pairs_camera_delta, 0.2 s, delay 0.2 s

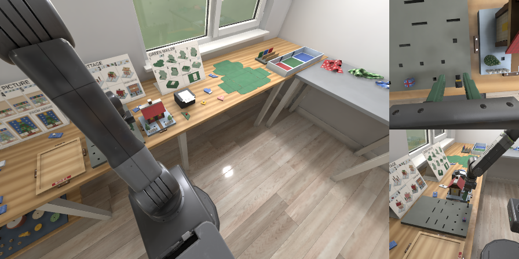R -360 3 751, -8 50 86, 84 -44 33, 35. Base. Camera 706, 0 -60 -80

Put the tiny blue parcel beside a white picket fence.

position x=-72 y=+69 z=-24 rotation rx=-0.2 ry=-0.3 rz=+0.1 | base forward=+0 left=+0 turn_left=+0.0
